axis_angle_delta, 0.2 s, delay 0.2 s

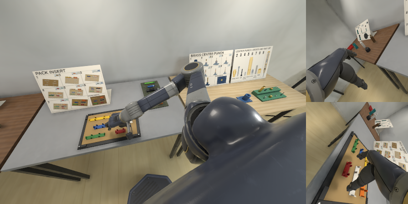R 454 -88 69, 24 -13 -96, 55 83 3, 96, tips 15 -12 123, 24 106 124, 7 107 126, -10 40 67, -22 39 63. L 484 426 254, 33 18 -93, -82 -43 -37, 96, tips 15 12 123, 21 -106 124, 4 -106 125, -13 -107 122, -28 -104 102. Base. Head -40 48. Camera 94 -51 628, 51 -43 -74, -64 -77 0

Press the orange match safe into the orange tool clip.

right position: 0.1 -1.9 1.3; rotation: 0.12 0.17 -0.98 5.3; gripper: 6.8; thumb: 0.0 2.2 0.1; index: 0.0 -1.8 0.1; middle: 0.0 -1.7 -0.1; ring: 0.0 0.0 0.0; little: 0.0 0.0 -0.3
left position: 0.0 0.0 0.0
base: 0.0 0.0 0.0
